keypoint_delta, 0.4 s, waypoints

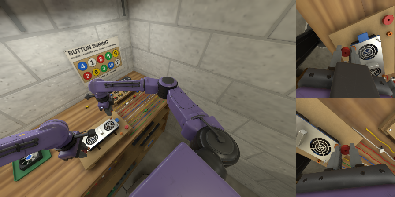R -245 518 375, 0 100 0, -12 0 99, 23. L -309 519 140, 0 100 0, -23 0 97, 23. Base. Camera 630, 0 72 69, 100 0 0

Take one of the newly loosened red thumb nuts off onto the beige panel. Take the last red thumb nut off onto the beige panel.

R496533526490500525512499477 L502533474508499477491499521 B500500500
